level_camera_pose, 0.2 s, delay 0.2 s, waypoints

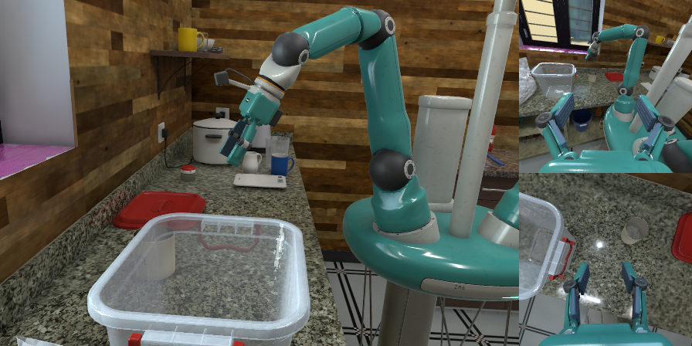R -49 182 776, -47 88 -11, -29 -3 96, 54. L 646 11 657, -93 9 35, 34 -12 93, 96. Camera 1324, 1 27 96, 100 -5 0
R488545444453588489471497596054 L661503414407509535534488593096

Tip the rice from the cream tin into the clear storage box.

R468563447443582500493495600042
